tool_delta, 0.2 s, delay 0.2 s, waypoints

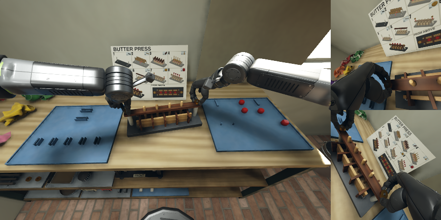R 142 375 421, 0 100 0, -58 0 81, 17, tips 15 31 124, 24 63 125, 6 62 125, -10 43 56, -22 42 51. L -171 375 366, 0 100 0, 58 0 -81, 18, tips 15 -30 124, 24 -63 125, 6 -63 125, -10 -40 63, -21 -40 56. Base. Head 6 37. Camera 496, -1 72 70, 100 2 0

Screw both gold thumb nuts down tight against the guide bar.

R501500500500500513485t501532486i497483494m500487494r500499501l500500500 L500499499500500500485t504470487i498514495m499514494r500500496l500500498 B500500500 E499501
